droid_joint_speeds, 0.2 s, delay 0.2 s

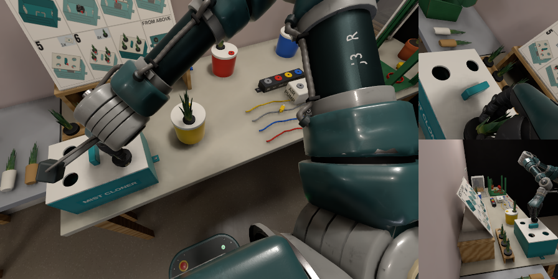R joints 120 17 -115 128 63 -55 94, 397 102 163, -1 0 -100, 86 52 -1, 13, tips 15 33 124, 24 61 125, 7 61 125, -10 42 59, -22 40 54. Torso joints 669. Base. Head -22 57. Camera 118 -28 556, 50 -20 -84, -37 -93 0

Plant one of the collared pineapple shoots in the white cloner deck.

[-0.13, -0.02, -0.06, -0.01, -0.18, -0.02, 0.07, 1.00, 0.000, 0.000, 0.000, 0.000, 0.000, 0.000, 0.000, 0.000, 0.000, 0.000, 0.000, 0.000, 0.000, 0.000, 0.000, 0.000, 0.000, 0.000, 0.00, 0.00, 0.00]
